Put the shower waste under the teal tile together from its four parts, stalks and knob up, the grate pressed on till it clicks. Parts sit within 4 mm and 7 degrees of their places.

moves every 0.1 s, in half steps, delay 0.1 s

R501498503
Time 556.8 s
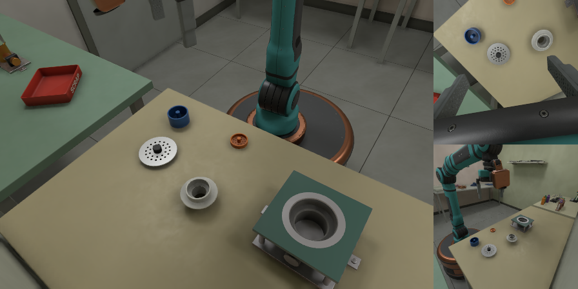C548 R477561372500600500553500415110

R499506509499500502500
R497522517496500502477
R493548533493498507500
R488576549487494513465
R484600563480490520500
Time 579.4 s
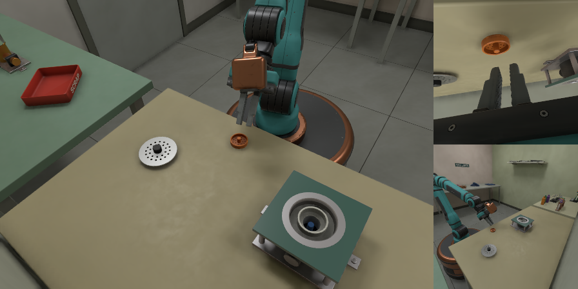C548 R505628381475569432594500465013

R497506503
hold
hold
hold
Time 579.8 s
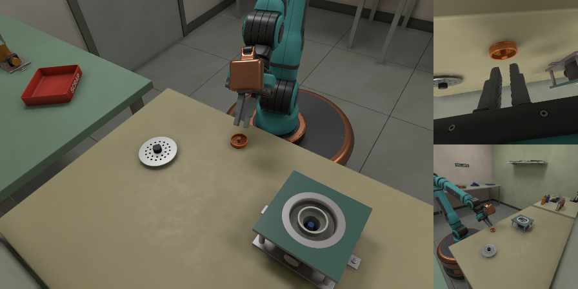C548 R504629382473568432593500464013

hold
hold
hold
R502500498
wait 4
R495504487
R490510474
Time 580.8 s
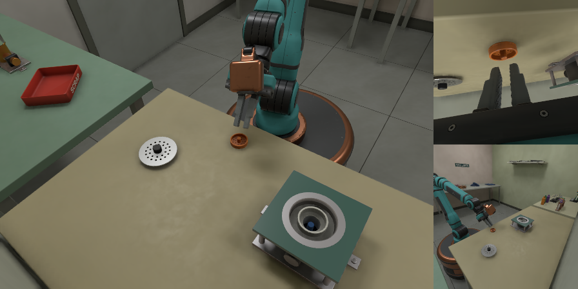C548 R505630381473568432593500464013

R487520468
R490526473
R495528485
R499526494
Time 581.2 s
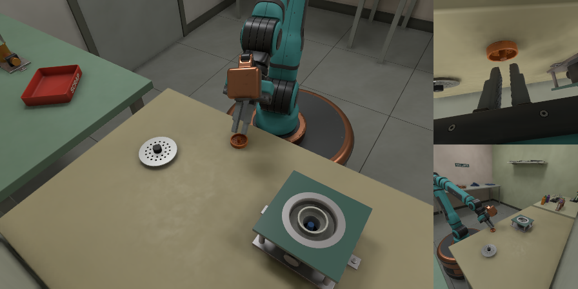C548 R503633377474568432593500464013

hold
R502510500
hold
R502500500500500500487
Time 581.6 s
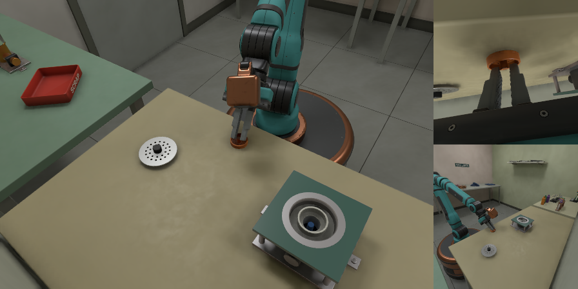C548 R503636377473568432593500464013

hold
hold
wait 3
R503480497
R508458488498498500500
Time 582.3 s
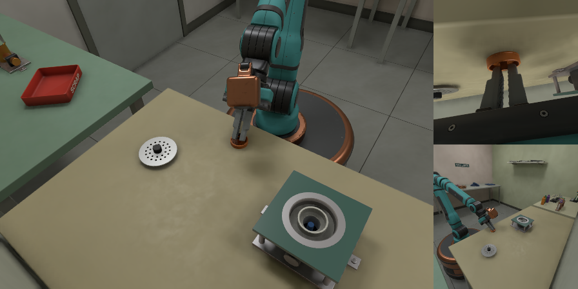C548 R503636377474568432593500464009

R521432463498492500500
R535416433500488500500
R549416404500482500500
R561422382500480500500
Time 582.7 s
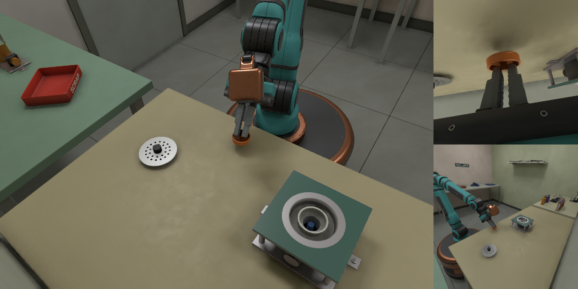C548 R505628373475568431594500466009

R567432371500478500500
R571442362498478500500
R572452359498478500500
R574462357498480500500
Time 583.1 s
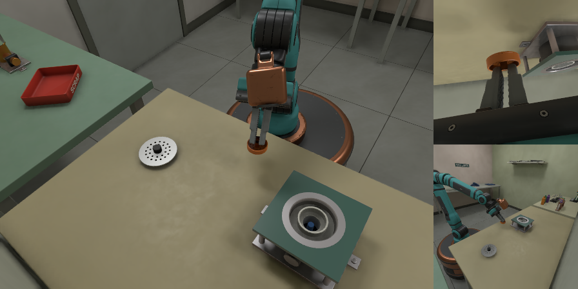C548 R515616352483568429597501477009

R575470355498480498500
R575480357498482498500
R573494363498484498500
R566508375500486500500
